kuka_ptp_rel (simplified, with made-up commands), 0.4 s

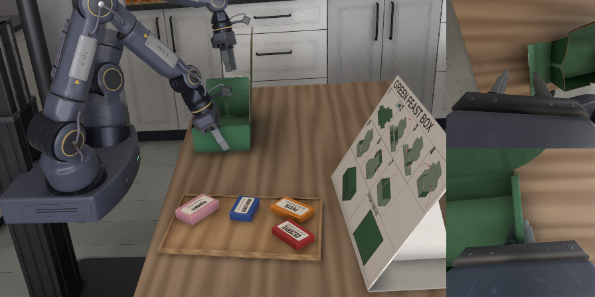R joints -58 44 -30 111 -26 22 56, 457 -1 22, 41 1 -91, 1 -100 0, 9. L joints 52 19 35 88 -13 66 -27, 455 393 122, 16 -26 -95, -18 -96 23, 50. Torso joints 415. Base. Camera 616 -1375 699, -11 89 -45, 99 8 -8

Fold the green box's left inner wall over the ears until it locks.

R: PTP_REL {A1 0.04, A2 -0.05, A3 0.00, A4 0.05, A5 -0.02, A6 -0.04, A7 -0.03}
R: GRIP(4.1)
L: PTP_REL {A1 3.91, A2 2.78, A3 -0.21, A4 -2.47, A5 2.71, A6 -0.86, A7 1.06}
